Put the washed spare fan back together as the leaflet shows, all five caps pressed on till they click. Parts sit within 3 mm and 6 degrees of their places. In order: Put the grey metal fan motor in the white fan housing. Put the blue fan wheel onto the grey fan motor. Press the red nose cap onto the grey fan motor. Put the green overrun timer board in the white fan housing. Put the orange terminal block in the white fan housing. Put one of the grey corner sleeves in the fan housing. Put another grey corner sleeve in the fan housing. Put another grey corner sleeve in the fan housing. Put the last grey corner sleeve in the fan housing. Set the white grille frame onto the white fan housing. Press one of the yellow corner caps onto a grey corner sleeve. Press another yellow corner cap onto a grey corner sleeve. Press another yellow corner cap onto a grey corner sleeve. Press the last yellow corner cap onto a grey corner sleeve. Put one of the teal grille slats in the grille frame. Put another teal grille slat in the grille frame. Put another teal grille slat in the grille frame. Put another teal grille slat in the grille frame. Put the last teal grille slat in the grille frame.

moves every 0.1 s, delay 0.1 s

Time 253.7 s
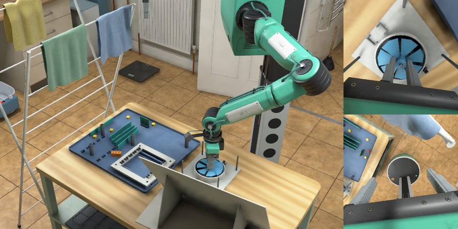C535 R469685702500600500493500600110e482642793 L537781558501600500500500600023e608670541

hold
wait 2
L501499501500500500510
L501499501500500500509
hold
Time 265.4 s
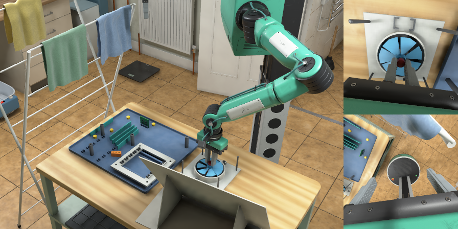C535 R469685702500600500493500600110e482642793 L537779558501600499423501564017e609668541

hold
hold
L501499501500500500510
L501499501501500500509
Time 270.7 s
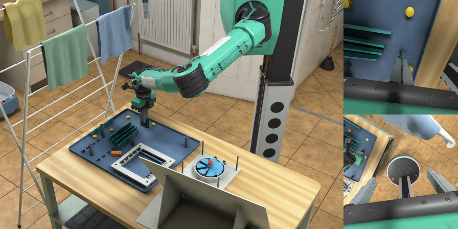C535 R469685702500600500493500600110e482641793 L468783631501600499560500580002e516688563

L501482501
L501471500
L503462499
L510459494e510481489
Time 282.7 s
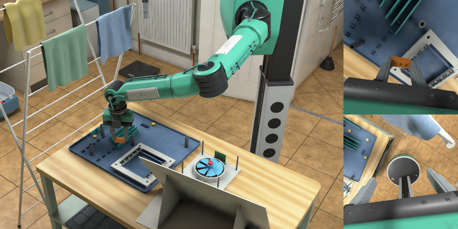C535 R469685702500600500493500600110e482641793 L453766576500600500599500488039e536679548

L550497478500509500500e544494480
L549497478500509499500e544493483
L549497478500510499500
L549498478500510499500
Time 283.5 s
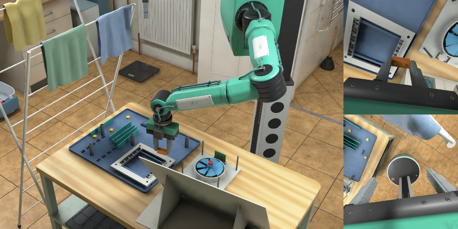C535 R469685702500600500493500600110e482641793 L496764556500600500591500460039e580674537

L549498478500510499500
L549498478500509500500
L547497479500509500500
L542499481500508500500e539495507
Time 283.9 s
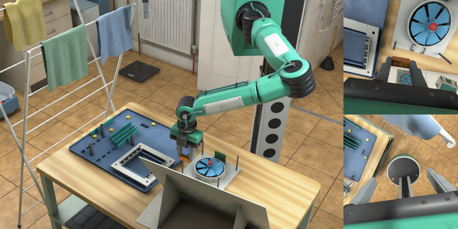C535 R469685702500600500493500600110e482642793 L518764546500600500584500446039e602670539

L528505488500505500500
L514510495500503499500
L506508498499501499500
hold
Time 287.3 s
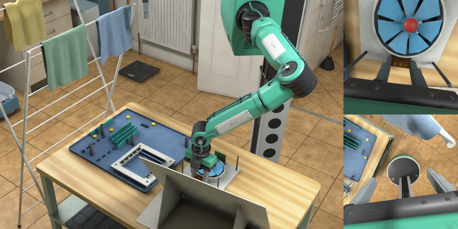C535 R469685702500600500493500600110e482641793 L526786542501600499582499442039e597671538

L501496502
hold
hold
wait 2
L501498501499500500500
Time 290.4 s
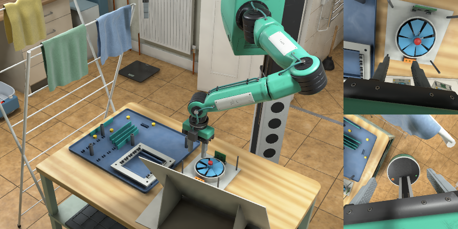C535 R469685702500600500493500600110e482641793 L522765561500600499580499440048e602669539

L492502550500502500500
L493502550501502500500
L493502549501502500500
L493504546500502500500
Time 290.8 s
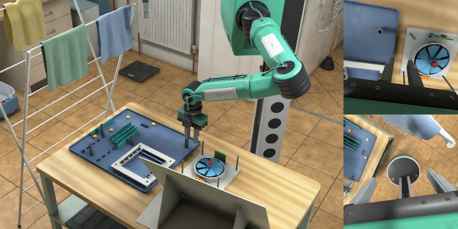C535 R469685702500600500493500600110e482641793 L518766582501600499578499438028e588672537

L493507542500502500500
L495511531
L498514515
L500511504
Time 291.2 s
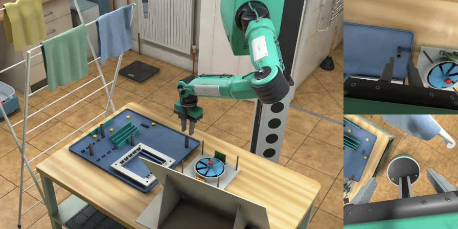C535 R469685702500600500493500600110e482641793 L515771595501600499577499436028e575676537

L502504501
hold
hold
L500499501
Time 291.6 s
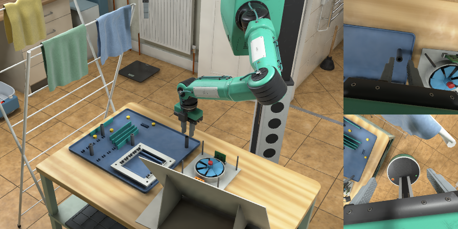C535 R469685702500600500493500600110e482641793 L515773595501600499577499436028e574677537

hold
hold
L500505502
L500511503
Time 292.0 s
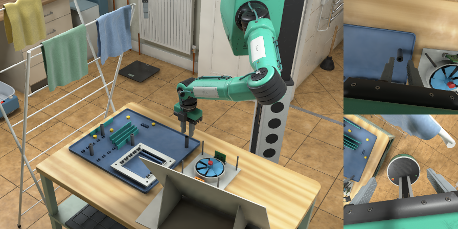C535 R469685702500600500493500600110e482641793 L515774595501600499577499436028e573677537

L500514503
L500514502
L501512501
L502508501
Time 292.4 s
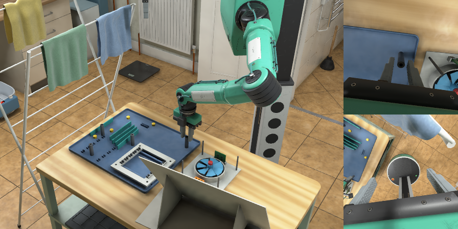C535 R469685702500600500493500600110e482641793 L514780596501600499577499436028e570679538

hold
L501500501
L500499501500500500480
hold
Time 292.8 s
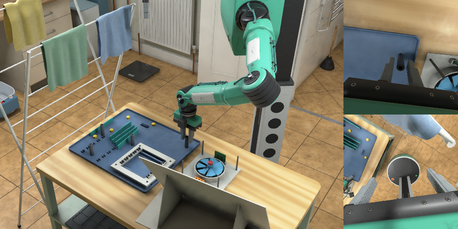C535 R469685702500600500493500600110e482641793 L515781596501600499577499436018e569680538

hold
hold
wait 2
L501491501
L501482501
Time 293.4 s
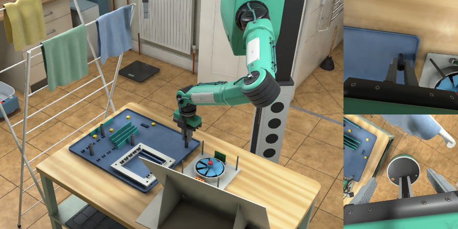C535 R469685702500600500493500600110e482641793 L514780596501600499577499436015e570679538

L502470501
L502462500500501501500
L506460498500506500500
L510465494500512500500
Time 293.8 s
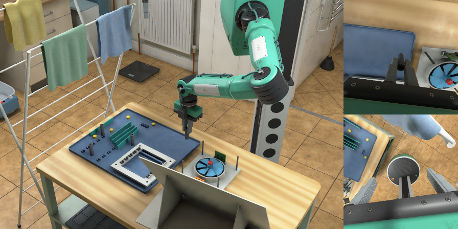C535 R469685702500600500493500600110e482641793 L516765595500600499574499433015e578675537

L515477490500521500500
L519488487500529500500
L522494486500533500500e532495502
L522496486500533500500e532496503
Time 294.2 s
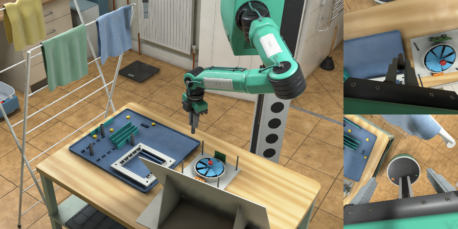C535 R469685702500600500493500600110e482642793 L523758589500600500542500409015e593671538

L521496487500532500500e529496504
L518498488499529500500
L513504492499519500500
L508509497500508499500
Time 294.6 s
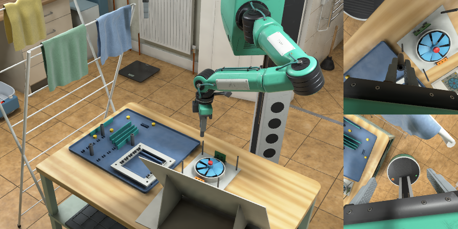C535 R469685702500600500493500600110e482641793 L531758584500600499503499400015e604668540

L503506499500503500500
hold
hold
hold
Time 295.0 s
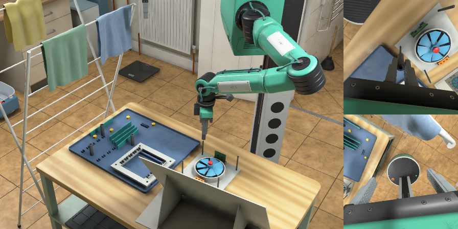C535 R469685702500600500493500600110e482641793 L531760584500600500500500400015e604668540

L501500501
L500501501
L499502501
L500503501
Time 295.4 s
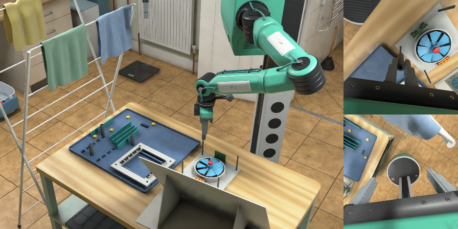C535 R469685702500600500493500600110e482641793 L531761584500600500500500400015e603668539

L501503502
L501503502
L501503501
L501504501
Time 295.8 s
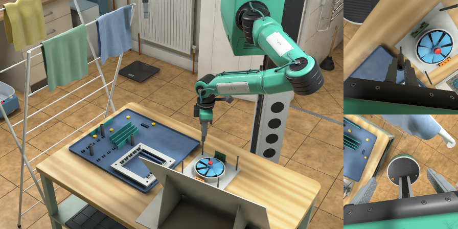C535 R469685702500600500493500600110e482641793 L531763584500600499500499400015e602669539

L501504501
L501503501
L501502501
hold
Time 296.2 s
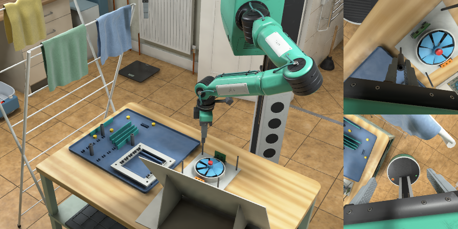C535 R469685702500600500493500600110e482641793 L531765584500600499500499400015e601669539

hold
L501499501
hold
L501503501
L501510501
L501517501
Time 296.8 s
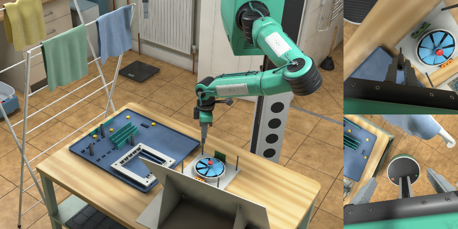C535 R469685702500600500493500600110e482641793 L531766584500600499500499400015e599669539

L500522501
L501523501
L501521502
L501516502
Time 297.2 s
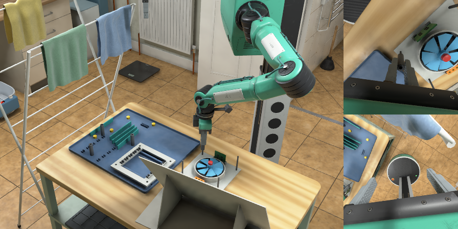C535 R469685702500600500493500600110e482641793 L531776584500600499500499400015e593671538

L501510501
L501505501
L501502501
hold
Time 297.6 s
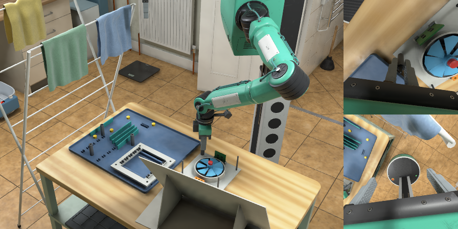C535 R469685702500600500493500600110e482641793 L531781584500600499500499400015e590672537

hold
L501499501500500500510
L501499501500500500509
hold
hold
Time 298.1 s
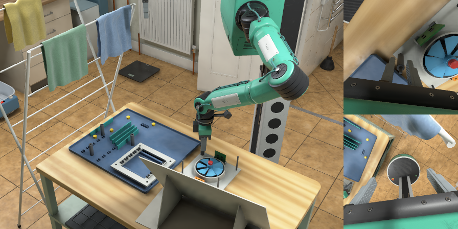C535 R469685702500600500493500600110e482641793 L531781584500600499500499400024e590672537

L501495501
L501487501
L501477501
L501466501
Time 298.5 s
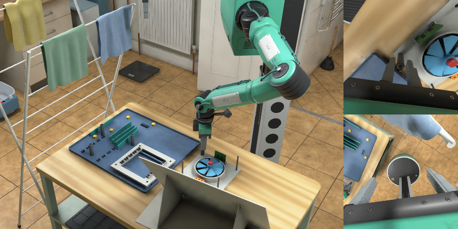C535 R469685702500600500493500600110e482641793 L531777584500600499500499400024e594671538

L492465503e511499501
L475474506
L461486509
L453496510
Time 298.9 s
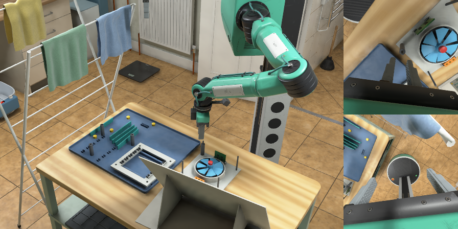C535 R470685702500600500493500600110e482642793 L524765585500600500500500400024e590672537

L452500511500500500504
L452501512e446508502
L453501512e447505505
L453500511
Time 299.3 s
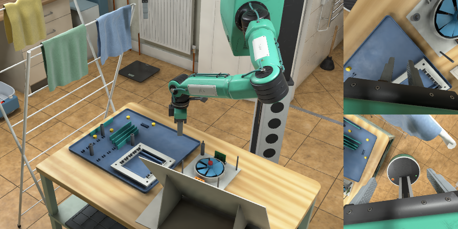C535 R469685702500600500493500600110e482641793 L502765590501600500500500400028e567676538

L453501511
L451501511
L452501512
L452501512
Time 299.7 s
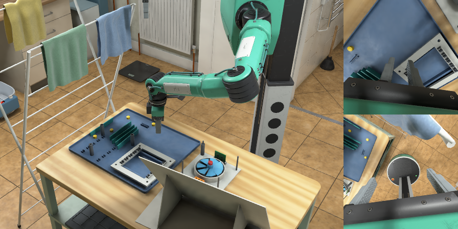C535 R469685702500600500493500600110e482641793 L480766594501600500500500400028e547679543

L455503511e456504520
L459506510
L470509507
L486513504
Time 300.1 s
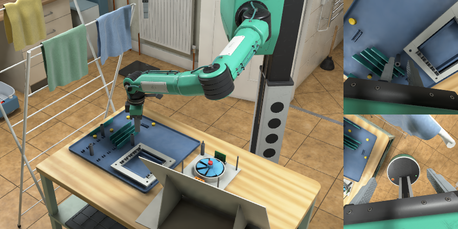C535 R469685702500600500493500600110e482641793 L460769598501600500500500400028e532681551

L497511501
L501505501
hold
hold
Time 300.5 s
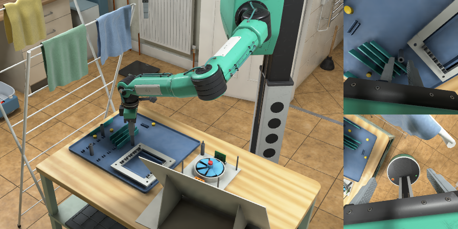C535 R469685702500600500493500600110e482641793 L458773599500600500500500400028e530683552

hold
L501505500500499500500
L501511499
L501514500
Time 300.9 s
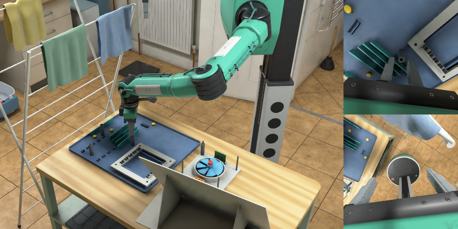C535 R469685702500600500493500600110e482641793 L458774598500600500501500400028e530684552

L501514501
L501511501
L501507501
L502503501
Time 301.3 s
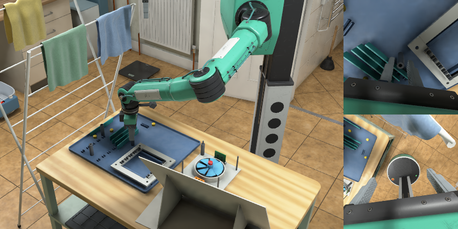C535 R469685702500600500493500600110e482641793 L458780598500600500501500400028e529686553

hold
hold
L501499501500500500480
hold
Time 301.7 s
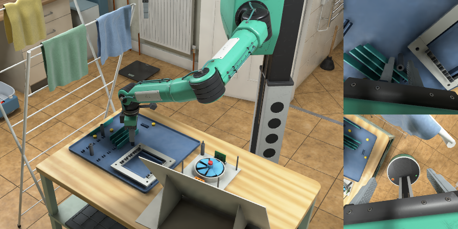C535 R469685702500600500493500600110e482641793 L458781598500600500501500400028e529686553

hold
hold
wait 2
L501491501
L501483501
